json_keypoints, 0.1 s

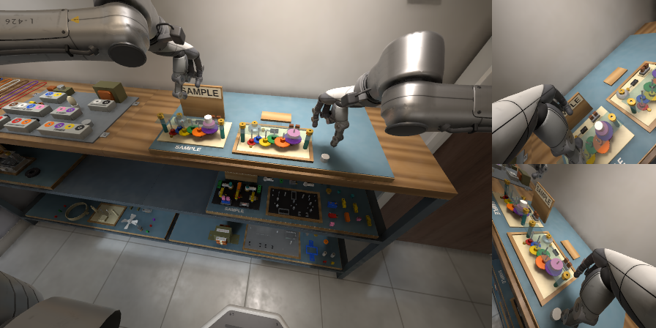R 581 -121 965, 0 0 -100, 89 45 0, 44, tips 12 10 134, 16 93 136, 7 47 80, -11 44 71. L 607 236 1034, -1 0 -100, -98 18 1, 30, tips 14 -18 123, 16 -83 125, 7 -47 80, -11 -43 71. Base. Camera 134 13 1296, 67 11 -74, 16 -99 0
{"right": {"points": [580.5, -120.9, 1084.6, 552.1, -135.5, 964.5, 609.4, -106.8, 964.6], "thumb": [11.9, 9.8, 134.1], "index": [16.2, 93.3, 135.6], "middle": [7.1, 46.7, 79.6], "ring": [-10.9, 43.5, 70.8]}, "left": {"points": [607.5, 235.2, 1154.1, 582.0, 240.1, 1034.2, 631.6, 231.0, 1033.9], "thumb": [14.3, -18.4, 122.9], "index": [16.1, -83.3, 124.6], "middle": [6.5, -46.8, 80.2], "ring": [-10.9, -43.4, 71.3]}, "base": [0.0, 0.0, 0.000]}

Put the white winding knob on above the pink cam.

{"right": {"points": [576.7, -128.2, 1082.7, 554.1, -140.0, 962.7, 599.5, -116.9, 962.7], "thumb": [13.9, 19.8, 134.1], "index": [16.2, 83.3, 135.6], "middle": [7.1, 46.8, 79.4], "ring": [-10.9, 43.1, 70.5]}, "left": {"points": [607.4, 235.3, 1154.1, 581.7, 240.2, 1034.3, 631.6, 231.1, 1034.0], "thumb": [13.9, -18.3, 122.9], "index": [15.7, -83.5, 124.6], "middle": [6.5, -46.8, 80.3], "ring": [-10.9, -43.9, 71.1]}}
